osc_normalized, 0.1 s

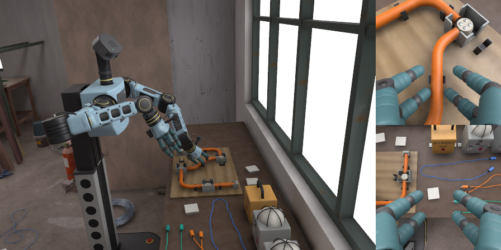R 389 -386 319, 48 1 -88, 1 -100 -1, 42, tips 19 -29 131, 19 29 131, -19 29 131, -19 -28 131. L 500 18 50, 38 47 -80, 78 -62 0, 40, tips 19 28 131, 19 -28 131, -19 -19 128, -19 17 128. Base. Camera 470 -1490 832, -2 94 -35, 100 0 -6

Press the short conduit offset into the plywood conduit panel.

[-0.003, 0.001, 0.001, 0.000, 0.000, 0.000, 0.25, 0.000, 0.000, 0.000, 0.000, 0.000, 0.000, 0.000, 0.000, 0.000, 0.000, 0.000, 0.000, -0.014, 0.053, 0.082, -0.001, 0.001, 0.020, 0.22, 0.000, 0.000, 0.000, 0.000, 0.000, 0.000, 0.000, -0.015, 0.005, 0.000, 0.018, 0.003, 0.000, 0.000, 0.000]
